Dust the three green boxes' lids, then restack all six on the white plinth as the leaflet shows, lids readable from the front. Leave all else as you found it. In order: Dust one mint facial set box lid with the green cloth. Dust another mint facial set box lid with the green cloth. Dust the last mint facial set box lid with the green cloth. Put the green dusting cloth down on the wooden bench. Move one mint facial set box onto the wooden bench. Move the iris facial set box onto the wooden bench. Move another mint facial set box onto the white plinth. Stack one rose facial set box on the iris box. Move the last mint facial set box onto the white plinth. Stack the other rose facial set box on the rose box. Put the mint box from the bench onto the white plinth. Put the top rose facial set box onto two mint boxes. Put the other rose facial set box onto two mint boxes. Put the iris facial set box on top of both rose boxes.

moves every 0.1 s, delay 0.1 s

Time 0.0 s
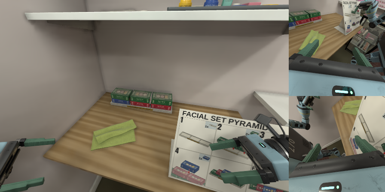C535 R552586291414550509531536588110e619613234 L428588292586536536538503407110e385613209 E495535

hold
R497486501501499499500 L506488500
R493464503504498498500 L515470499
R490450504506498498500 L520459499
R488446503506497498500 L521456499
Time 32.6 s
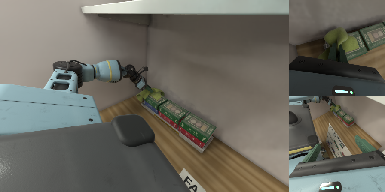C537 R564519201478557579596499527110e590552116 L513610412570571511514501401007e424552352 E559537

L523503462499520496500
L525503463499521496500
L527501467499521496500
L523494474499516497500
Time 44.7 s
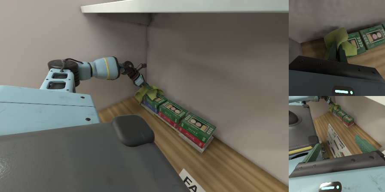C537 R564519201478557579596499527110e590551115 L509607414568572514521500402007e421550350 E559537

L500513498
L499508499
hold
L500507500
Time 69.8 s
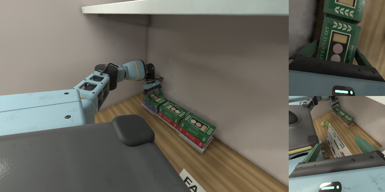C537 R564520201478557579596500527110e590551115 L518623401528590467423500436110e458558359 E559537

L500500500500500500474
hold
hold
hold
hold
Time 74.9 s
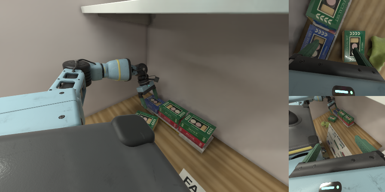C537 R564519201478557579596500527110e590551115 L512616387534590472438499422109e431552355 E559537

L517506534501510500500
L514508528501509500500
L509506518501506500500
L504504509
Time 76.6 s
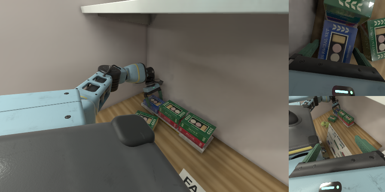C537 R564519201478557579596500527110e590551115 L519631402529590467426500433109e461560359 E559537

L500504500
hold
L499500500500500500474
hold
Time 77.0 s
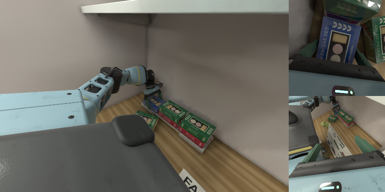C537 R564519201478557579596500527110e590551115 L519634402529590468426500433109e462561359 E559537

L500500500
hold
hold
hold
L500481500
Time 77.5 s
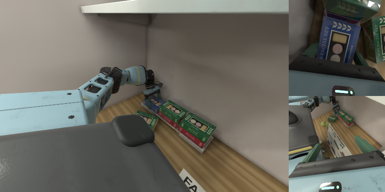C537 R564519201478557579596500527110e590551115 L519634402529590468426500433095e462561359 E559537

L500462500
L500451500501500500500
L500454498
L502460492
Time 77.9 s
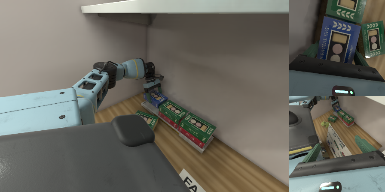C537 R564519201478557579596500527110e590551115 L519619401529590468426500433095e457556360 E559537

L504470482e482486499
L507482467e476489498
L510493454
L511498447
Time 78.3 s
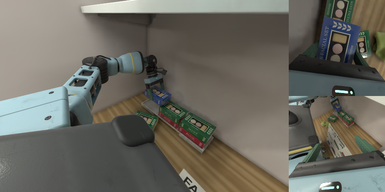C537 R564519201478557579596500527110e590551115 L521608391529590468426500433095e449550359 E559537

L511499446
L511499446
L512500446
L512500446500499500500
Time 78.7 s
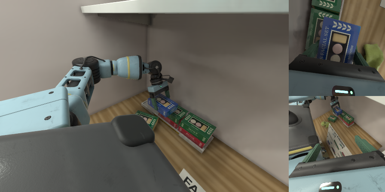C537 R564519201478557579596500527110e590551115 L527608368529590468426500433095e440550357 E559537

L511500447
L511499447e504497501
L512499446e509496502
L512499447
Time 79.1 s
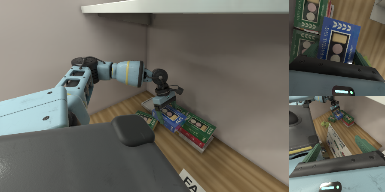C537 R564519201478557579596500527110e590551115 L532608345529590469426501432095e440549357 E559537

L511501449
L507504463
L504506477
L502504490
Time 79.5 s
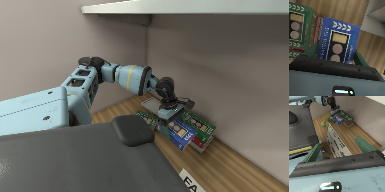C537 R564519201478557579596500527110e590551115 L536609326529590468426500433095e446549359 E559537

hold
hold
L500512501
L500524501
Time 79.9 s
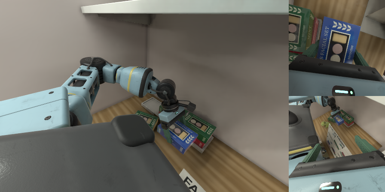C537 R564519201478557579596500527110e590551115 L537610324530590468426500433095e447550359 E559537

L499529500
L500528500
L499529500e507506500
L499527500e507506500
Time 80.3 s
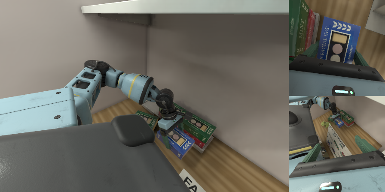C537 R564519201478557579596500527110e590551115 L537623324529590468426500433095e449553359 E559537

L500527501e507507500
L500527500e508508500
L500521500
L499514500
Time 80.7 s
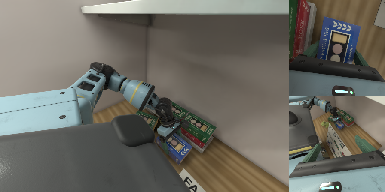C537 R564519201478557579596500527110e590551115 L537635325529590468426500433095e452556359 E559537

L500506500
hold
hold
hold
L499502500501500501514
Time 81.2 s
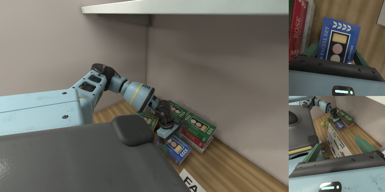C537 R564519201478557579596500527110e590551115 L537638325530590467426500433095e453558359 E559537

hold
hold
hold
hold
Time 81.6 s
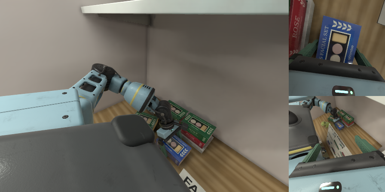C537 R564519201478557579596500527110e590551115 L537638325529590468426500433109e453558359 E559537

hold
L500481501
L501464503500498500500
L501463507500490500500
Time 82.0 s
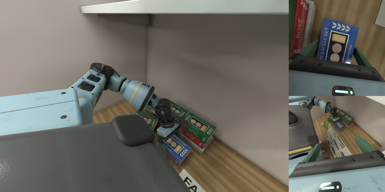C537 R564519201478557579596500527110e590551115 L537633325529590468426500432109e452557359 E559537

L501473511500482500500
L502480515500475500500
L502483518500471500500
L501485520500469500500
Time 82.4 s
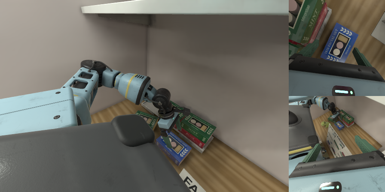C537 R564519201478557579596500527110e590551115 L537621330537590478449500414109e445553358 E559537

L501485520501469500500
L501485520501469500500
L500485521500469500500e496494499
Re502501502 L500485520500469500500e499493500
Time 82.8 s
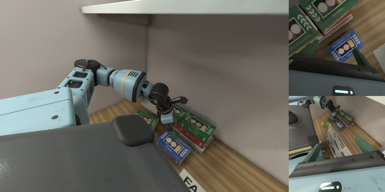C537 R564519201478557579596500527110e590551115 L537615339543590497493500400109e441552358 E559537

L500485520500468500500
L500487520500468500500
L501488521501469500500
L501491521501469500500
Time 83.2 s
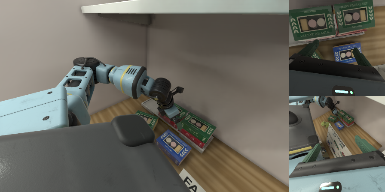C537 R564519201478557579596500527110e590551115 L537609348540590517539500408109e441550358 E559537

L502492521501469500500
L502494519500469500500
L502496517500469500500e521496503
L502498516501469500500e525495502
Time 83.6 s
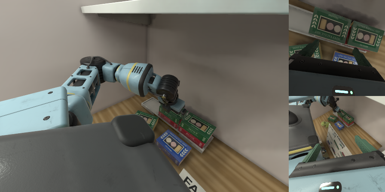C537 R564519201478557579596500527110e590551115 L538605356528590533576500435109e448549359 E559537

L502499516501469500500
L503500516500469500500
L503502515500469501500
L504502515501469500500
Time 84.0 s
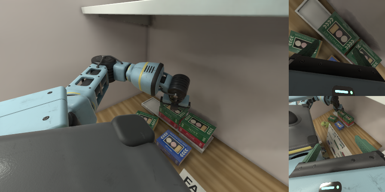C537 R565520201478557579596500527110e590552115 L539606363510590542597500477109e458548360 E559537

L504503515501469500500
L504503515500469500500e526499498
L505503514500470500500
L505503514501469500500
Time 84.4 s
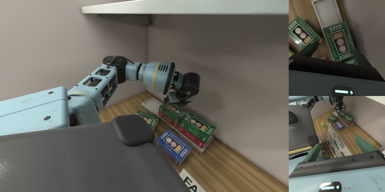C537 R564519201478557579596500527110e590551115 L540607370490590542597500523109e469548359 E559537

L505503513501470500500
L503503510500475500500
L503502508500480500500
L502501505500488500500
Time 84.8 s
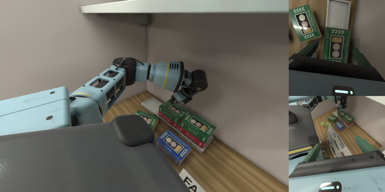C537 R564519201478557579596500527110e590551115 L542608375474590534580500560109e479550358 E559537

L501500502500495500500
L500500501501498500500
hold
L500501500500500500500
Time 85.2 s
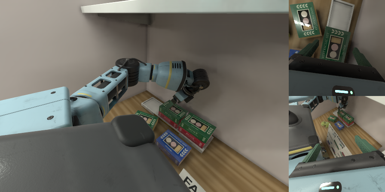C537 R564519201478557579596500527110e590551115 L542608376470590533574500567109e482550357 E559537

hold
hold
hold
L500512498500501500500
L500523497
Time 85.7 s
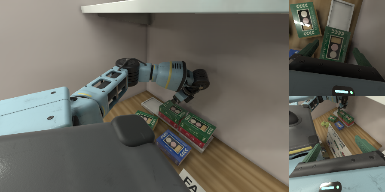C537 R564519201478557579596500527110e590551115 L542608376471590532574500567109e482551357 E559537

L500526498
L500522500
L499521499
L500519499e502504499
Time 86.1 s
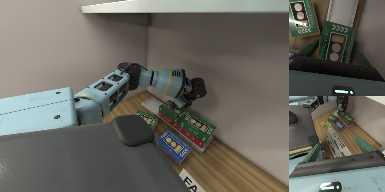C537 R564519201478557579596500527110e590551115 L542619375471590533575500567109e483555357 E559537

L500512500
hold
hold
L500500500500500499474
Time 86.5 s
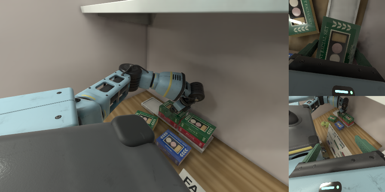C537 R564519201478557579596500527110e590551115 L542623375471590533575500566109e484556356 E559537

hold
hold
hold
hold
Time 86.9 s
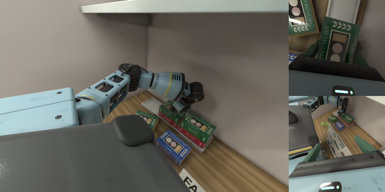C537 R564519201478557579596500527110e590551116 L542623375471590533575500566095e483556356 E559537

hold
L498488502500505500500
L496479504500511500500
L494482507500519500500
L492493508500526501500
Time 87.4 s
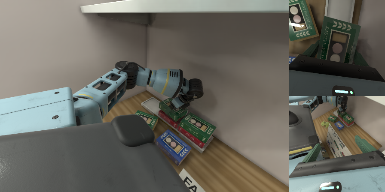C537 R564519201478557579596500527110e590551115 L541618376476590536582499557095e480554357 E559537

L491498509499529501500
L491500509499530500500
L491500509500530499500
L491500508500531500500
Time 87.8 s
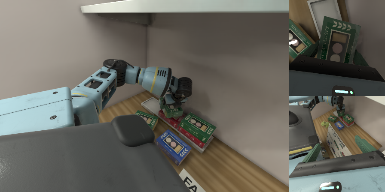C537 R564519201478557579596500527110e590551115 L537617380493590543599500517095e468552359 E559537

L491500508500531500500
L491500508500530500500e467495499
L492500508500530500500
L493499507499530500500
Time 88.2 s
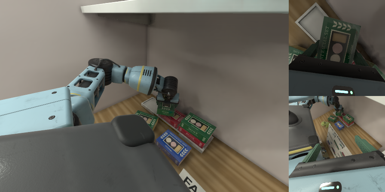C537 R564519201478557579596500527110e590551115 L533618383512590542596500471095e453552360 E559537

L492500507499530500500
L492500508500531500500
L492500508500531500500
L493500508500531500500
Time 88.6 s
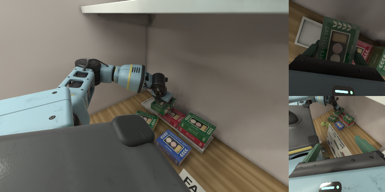C537 R564519201478557579596500527110e590551115 L530618387529590532573500432095e441551358 E559537

L493499509500531500500
L493500509500531500500
L494500509500531499500
L494500508500531499500
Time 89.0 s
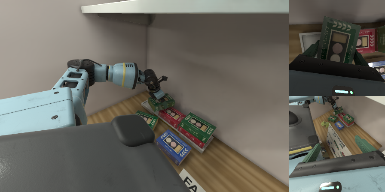C537 R564519201478557579596500527110e590551115 L527618390540590515535500406095e435551356 E559537

L494499509500531500500
L494499509500531500500
L494499509500531500500e514499504
L493500510500530500500e519499505
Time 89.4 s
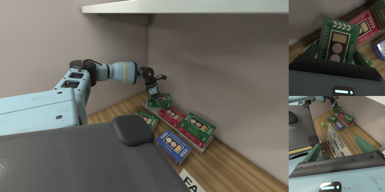C537 R564519201478557579596500527110e590551115 L524618394543590496490500400095e437552356 E559537

L494499511500531500500
L493500510500531500500
L492500510500531500500
L492500510501529499500
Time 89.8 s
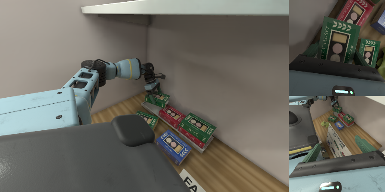C537 R565520201478557579596500527110e590552115 L521619399537590477447499415095e446553359 E559537

L495504508501522499500
L497507505500513500500
L498505502500506501500
hold
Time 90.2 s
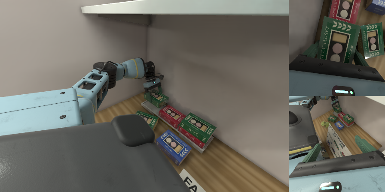C537 R565520201478557579596500527110e590552115 L519621402529590468426500433095e457556360 E559537

hold
hold
L500508501503500499500
L500517501506500498500
L499520501507500498500
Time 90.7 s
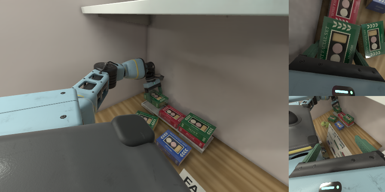C537 R565520201478557579596500527110e590552115 L519622402529591469425501433095e457556360 E559537

L500518501507500498500
L500515501
L500511500
L500506498
